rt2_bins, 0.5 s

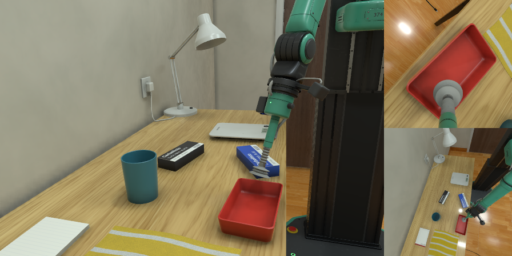R 562 -307 67, 35 -22 -91, 68 -61 41, 40. Camera 1121 -266 340, -91 -30 -29, -30 95 -5

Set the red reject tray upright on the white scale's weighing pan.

0 134 129 128 129 129 129 0
